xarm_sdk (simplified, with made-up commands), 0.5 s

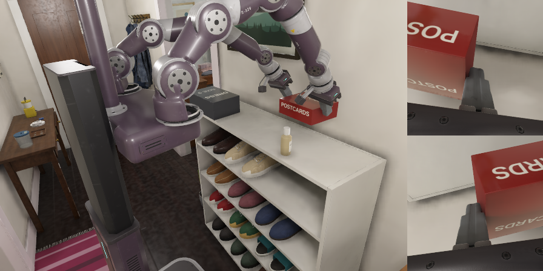R 602 -344 153, 50 3 -87, 14 98 12, 0. L 645 -156 155, 49 -24 -84, 28 95 -11, 0. Camera -269 -778 527, 53 73 -44, 78 -62 -9
right.set_servo_cartesian([602.1, -343.9, 152.6, 172.2, 29.1, 168.0])
right.set_gripper_position(0)
left.set_servo_cartesian([645.4, -155.8, 154.7, -172.8, 32.3, 167.5])
left.set_gripper_position(0)

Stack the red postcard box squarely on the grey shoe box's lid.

right.set_servo_cartesian([604.2, -337.0, 169.1, 171.5, 29.3, 168.0])
left.set_servo_cartesian([645.6, -157.1, 172.3, -172.3, 32.4, 167.8])
